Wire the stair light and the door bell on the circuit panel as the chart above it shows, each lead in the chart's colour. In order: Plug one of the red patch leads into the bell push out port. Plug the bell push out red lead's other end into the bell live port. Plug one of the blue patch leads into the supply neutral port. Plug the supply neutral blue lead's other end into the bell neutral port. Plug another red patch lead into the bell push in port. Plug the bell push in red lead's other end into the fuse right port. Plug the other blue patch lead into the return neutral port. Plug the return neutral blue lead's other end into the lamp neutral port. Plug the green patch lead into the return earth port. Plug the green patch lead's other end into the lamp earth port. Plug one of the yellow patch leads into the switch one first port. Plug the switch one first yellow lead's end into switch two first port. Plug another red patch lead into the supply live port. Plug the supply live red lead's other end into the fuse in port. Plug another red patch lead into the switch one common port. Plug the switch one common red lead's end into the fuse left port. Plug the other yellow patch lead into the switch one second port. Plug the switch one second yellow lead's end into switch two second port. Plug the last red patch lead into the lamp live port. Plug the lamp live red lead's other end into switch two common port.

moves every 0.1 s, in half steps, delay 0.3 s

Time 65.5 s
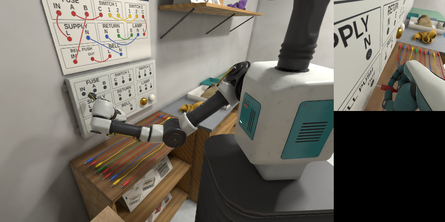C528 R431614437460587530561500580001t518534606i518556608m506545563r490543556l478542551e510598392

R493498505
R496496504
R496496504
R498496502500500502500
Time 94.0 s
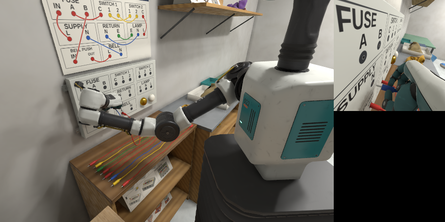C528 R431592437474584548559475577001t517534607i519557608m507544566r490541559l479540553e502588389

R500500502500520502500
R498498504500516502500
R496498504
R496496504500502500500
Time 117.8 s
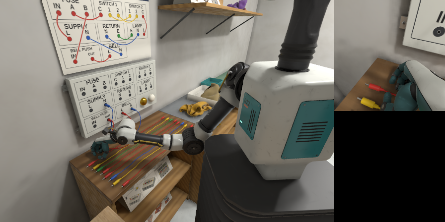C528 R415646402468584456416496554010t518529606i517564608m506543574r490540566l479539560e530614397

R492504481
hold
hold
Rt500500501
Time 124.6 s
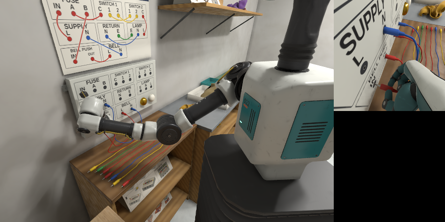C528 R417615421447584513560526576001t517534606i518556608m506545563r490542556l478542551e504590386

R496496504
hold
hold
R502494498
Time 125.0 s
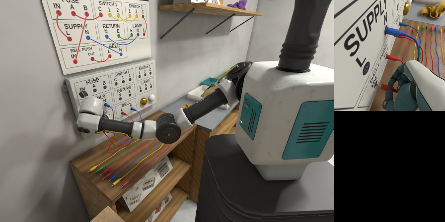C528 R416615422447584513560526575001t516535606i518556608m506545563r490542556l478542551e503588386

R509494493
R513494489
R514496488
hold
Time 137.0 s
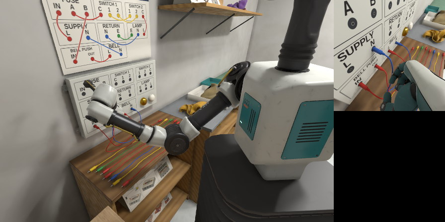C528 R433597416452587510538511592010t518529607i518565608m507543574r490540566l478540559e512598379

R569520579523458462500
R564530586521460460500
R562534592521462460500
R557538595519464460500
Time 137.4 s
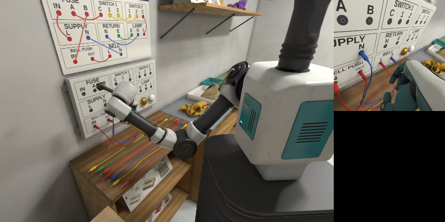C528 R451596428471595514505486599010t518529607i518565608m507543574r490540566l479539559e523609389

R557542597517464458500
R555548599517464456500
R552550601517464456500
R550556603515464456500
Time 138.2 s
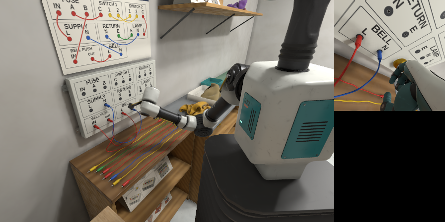C528 R475616470517592534443481580010t518529607i518565608m507543574r490540566l479539559e555610439

R535564575507476473500
R524558549504486484500
R517550526503494492500i500499500
R509530507
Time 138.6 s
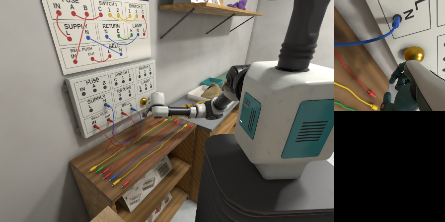C528 R484628488531583545426492566010t518529607i518565608m507543574r490540566l479539559e566601452

R504510500
hold
hold
hold
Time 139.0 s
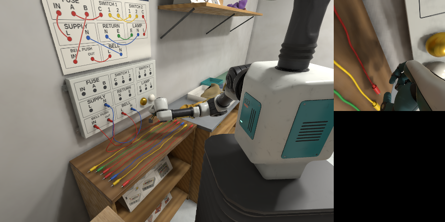C528 R488638495535580549421497561010t518529607i518564608m507543574r490540566l479539559e571599454

R498496498
hold
R498496498
hold
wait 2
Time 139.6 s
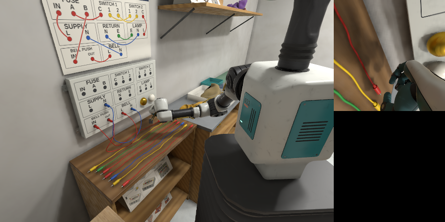C528 R488638495535580549421497561010t518529607i518564608m507543574r490540566l479539559e571599454

R502508502507500495500
R504518504513502489500
R505526507520502486500
R505526507522502484500
R505528507518502486500
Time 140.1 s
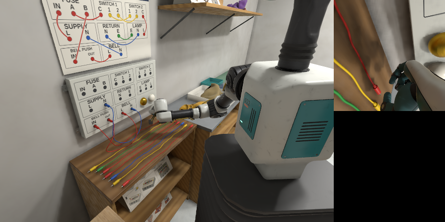C528 R488639496537578551421497561010t518529607i518564608m507543574r490540566l479539559e570600453

R507526507513500489500
R505522505509500495500
R506520503
R504510502
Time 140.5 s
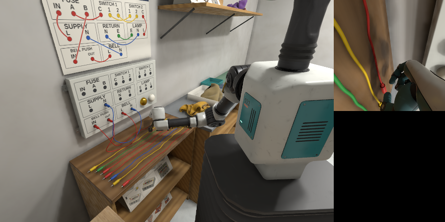C528 R489645498545567560422497562010t518529607i518564608m507543574r490540566l479539559e566608443

R502502500
hold
hold
hold
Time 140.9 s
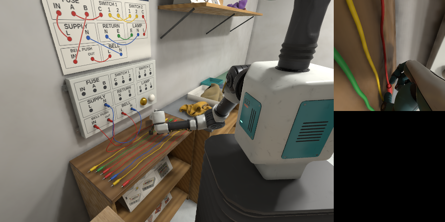C528 R490648499546564562422496562010t517529606i518564608m507543574r490540566l479539559e566610441

hold
Rt501505500i500495500
hold
Ri501495500
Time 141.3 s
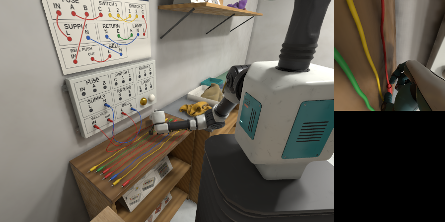C528 R490648499546564562422496562010t517529606i518564608m507543574r490540566l479539559e565610441

Ri501495500
Rt501502500i501495500
Rt500499500i500497500
Rt500501499i500497498r500500499
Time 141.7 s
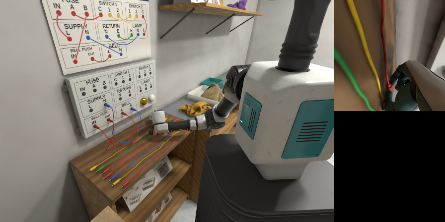C528 R490648499545564562422496562003t517533606i518559608m507543574r490540566l479539559e566610441

Rt501504498i501495497m500500497r500500497l500501498
Rt501507497i501493496l501500497
Rm500500497r500500497l501500497
R502494498m500500497r500500497l501500498
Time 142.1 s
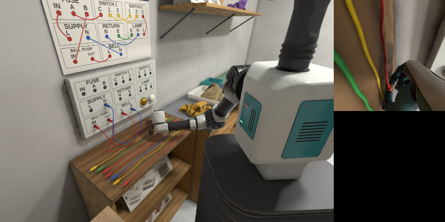C528 R490648499545564562422496562002t517533606i518557608m507543574r490540566l479539559e565610441

R502476498i501493497m500500497r500500497l500500498
R500450498t501504498i501494498m500500497r500500497l500500498
R495422491500494500500t501502499i501496499m500500497r500500497l500500498
R487406476498486498500m500500497r500501498l500501498
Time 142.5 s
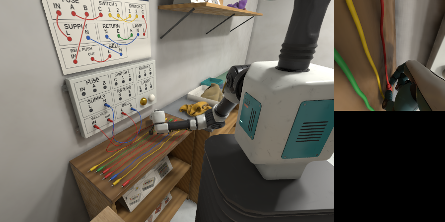C528 R490648499546564561422496562001t517534606i518557608m507543570r490540562l479539556e566610441

R471392452498472498500t500503499m500501498l500501499
R460388433498460498500r500502499l500501500
R451390420498450496500m500501500r500501500
R448394411498446496500i500496497
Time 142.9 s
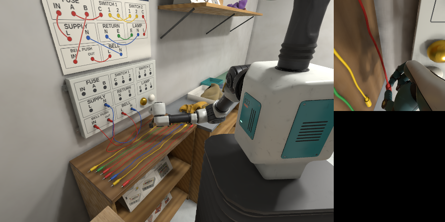C528 R488632496541565564417497556002t518534606i519557608m507543566r490540559l479540553e567606447

R445398407498444498500t500504498i500495497r500501499l500500499
R445402407498442498500t501505498i501495497m500500499l500501499
R445404405498440498500t501506497i501494497m500500498r500501498l500501498
R445406405496440500500
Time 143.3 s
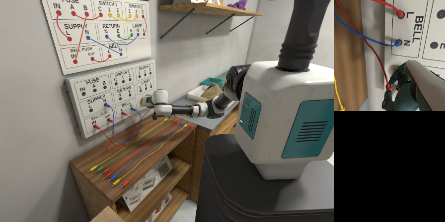C528 R477611480519564574403499525002t518534607i518557608m507544566r490542559l478541553e567601452

R443406405496438500500m500501498r499501498
R441408406498438500500
R439412406498436500500
R436416410498436502500
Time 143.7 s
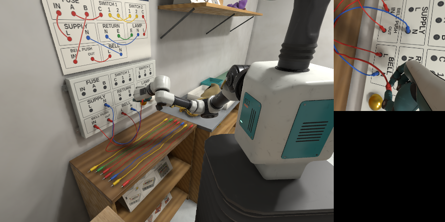C528 R465592462488565575401501484002t518534606i518557608m507544564r490543557l478542552e559600452

R433420418498438502500
R426428431498440502500
R418446458498450502500
R419470486498464502500
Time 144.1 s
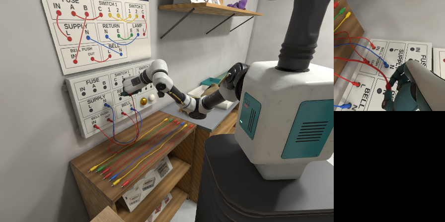C528 R452575444458566563418501443002t518534606i518557608m507545563r489543556l478542551e544599448

R432492512
R453504521
R478504516
hold
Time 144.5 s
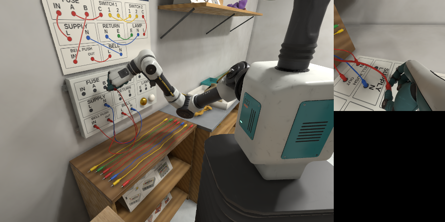C528 R435567437441566546439500421002t518534606i518557608m507545563r489543556l478542551e528594443

Rt500504498i501496498
Rt500503498i501497498m500499501r500499501l501500501
R500498498m500499502r500499502
Rm500499503l501499502
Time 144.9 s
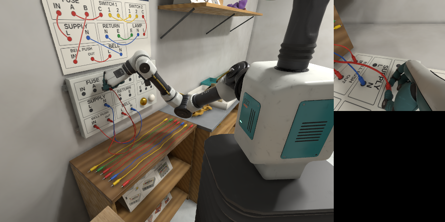C528 R431568440440566546439500421002t518534606i518557608m507545563r489543556l478542551e525592442

R500498498500498500500i500496498
R498496500498496500500t500504498
R496498502498494500500m500500499r500500499l500500499
R496498504i501495498
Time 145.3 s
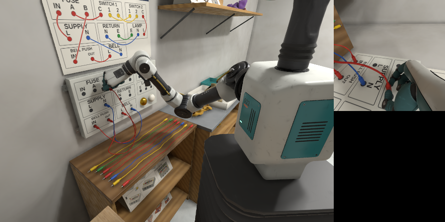C528 R431568440440566545440500420002t518534606i519557608m507544566r490542558l479541553e525592442

R496498502m500501498l500501499
R496496502
R496494502
R496494502
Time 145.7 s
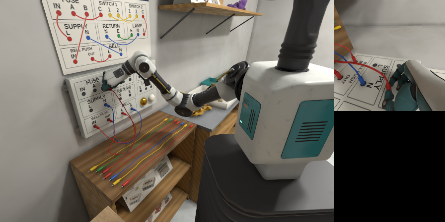C528 R430569441439566543442499419002t517534606i518557608m507544565r490542557l478541552e526591443

R496496502
R494496501
R494496501t500505498i501495497r500501499
Rt500506497i501494496m500500499l500500499
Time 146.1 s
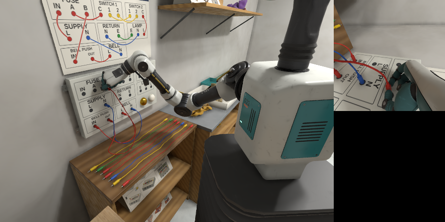C528 R428568442439566543442499419002t518534606i519557608m507545564r490542557l478542552e525591443

Ri501493496
Rt500508496i501492496
R500498500t501509496i502491496r500500499
Rt500510495i502490495
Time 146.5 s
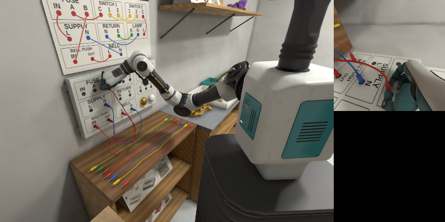C528 R428568442439566543442499419002t518534606i518557608m507545563r490543557l478542551e524591442

R496498502498494498500t501516491i503486491
R491498505498490498500t501519489i503483489
R491496507498490498500
R489498507
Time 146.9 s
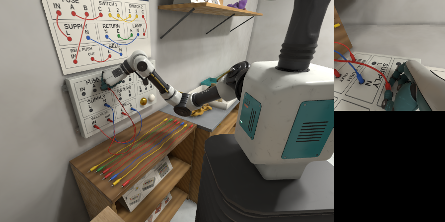C528 R428568442439566543442499419002t518534606i519556608m507545563r490543556l478542551e525590443

R489498507t502519489
R489500507
R487500507
R485502508
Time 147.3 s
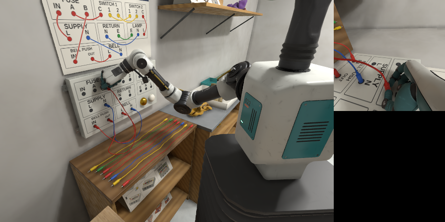C528 R427568443437568539446499416002t518534606i519556608m507545563r490543556l478542551e524588445

hold
hold
hold
Ri504482488
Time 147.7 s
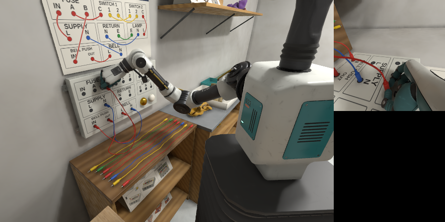C528 R426567444437568539446498416001t519535605i519556608m507545563r490543556l478542551e524588445

hold
hold
R496500502t500512495i502488493
R500496500t500503499i501497499
R500496498t500498500i499501499
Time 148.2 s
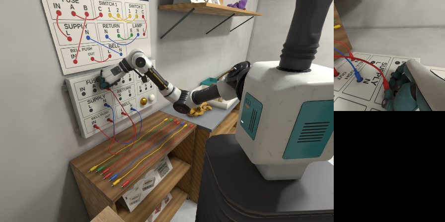C528 R426567444437568539447498416001t519535605i518556608m507545563r490543556l478542551e523587445

R502498496t500495501i494503498
R511500489
R522504481t500499500i499503500
R527504477t500501500i500503500m500499504r500499502l500499501
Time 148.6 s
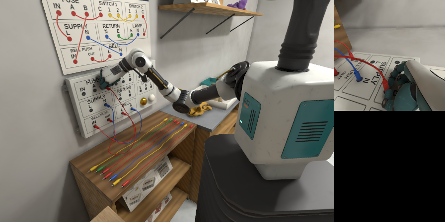C528 R425567444437568539446499416002t518535605i520557608m507545563r490543556l478542551e523587445

R527504479i500502500m500498507r500498506l501498505
R518502486t499500501m500499507
Rm500500505r500499504l501499504
R502496496m499500504r500499504l500500503
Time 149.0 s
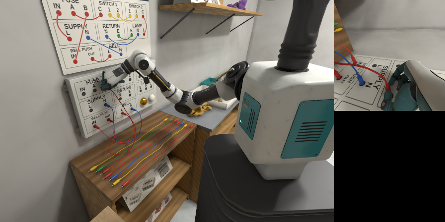C528 R430568441437568539446499416005t518533606i518562608m507544567r490542558l478540552e527589446

hold
Rm500500502r500500502
Rm500500502r500500502l501500502
hold
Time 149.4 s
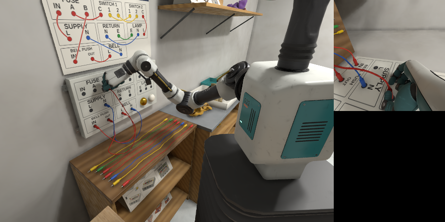C528 R431569440438568539446499416006t518532606i518562608m506543572r490540563l478539557e528589447

R504496496
hold
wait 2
Rt500505500i500495500
hold
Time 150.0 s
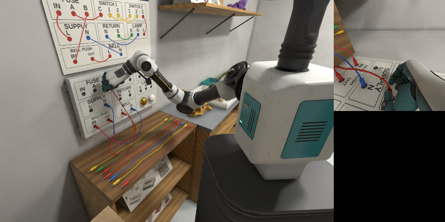C528 R431569440437568539446499416006t518532606i518562608m506543574r490540566l479539559e528589447

Ri501495500
Rt500497500i501495500
Ri501495500
Ri500495500
Rt500502499i500498498m500500499
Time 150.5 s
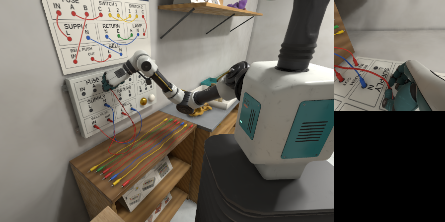C528 R431569440438568539446499416000t518536607i518558608m506543574r490540566l479539559e528589447

Rt500506498i500496497m500500497r500500497l500500498
Rt500505498i500498498
R498496502i501497498m500500497r500500497l501500497
R493498505t500504498m500500497r500500497
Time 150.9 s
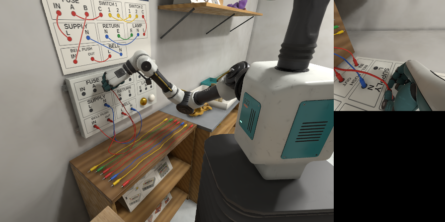C528 R431569440438568539446499416000t518534606i519553608m506543574r490540566l479539559e528589447

R489498507t500505498i501496498m500500497r500500497l501501498
R487500509t499505498i500495497m500500497r500500497l500500498
R485502508t499506498i501494497m500500497r500500497l500500498
R485504510t499507498i501493497m500500497l500500498
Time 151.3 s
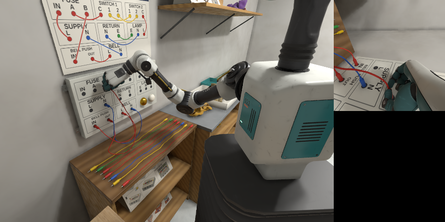C528 R431569440437568539446499416000t519535606i519554608m506543570r490540562l479539556e528589447

Rm500500497r500501498l500501498
Rt498508497i501492496m500500497r500501498l500501498
Rm500501498
Ri501492497r500501499l500501499
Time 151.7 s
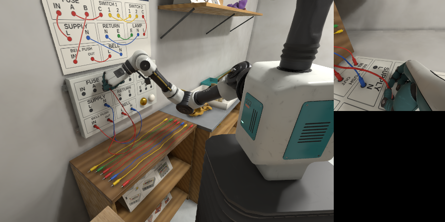C528 R430569440437568538447498415000t520535605i519554607m506543567r490540559l479540554e527589446

Rm500501499r500501499l500501499
hold
R485502510
R483502510r499501499
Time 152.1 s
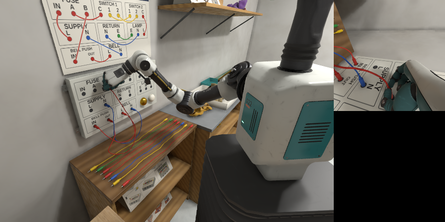C528 R430569440437568538447498415000t520535605i519554607m506545563r490541557l478542551e527589446

R483500508
R489500507
R491500509
R493502511
R493506511
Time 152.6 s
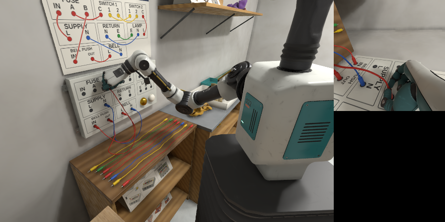C528 R429568441437568538447499415000t520535605i519554607m506545563r490542556l478542551e526589446

hold
R489510507
R489508505
R487506505
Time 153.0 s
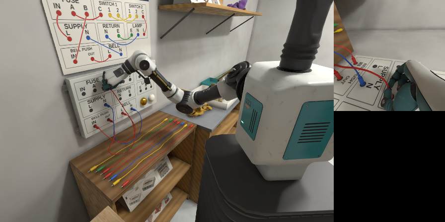C528 R429568441437567538447498415000t520535606i519554607m506545563r490542556l478542551e527589447

R487504505
R489504507
hold
R491504509
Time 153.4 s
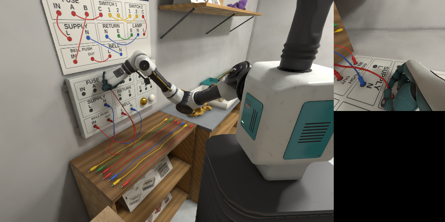C528 R429569441437568539447498415000t520535605i519554607m506545563r490542556l478542551e527589446

hold
hold
R498498502t498506498i501494498r500501500
R504494496t499502499i500498499
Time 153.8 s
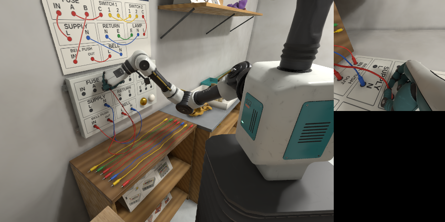C528 R429569441437568538447498415000t520535605i519554607m506545563r490542556l478542551e527589446

R509490493t500499500i500501500r500499500
R516480488t501496500i500503499r500499500
R523452477496502500500t501494500i500505499
R527430463490506499500t499495501i499509500m500499505r500500503l501498502
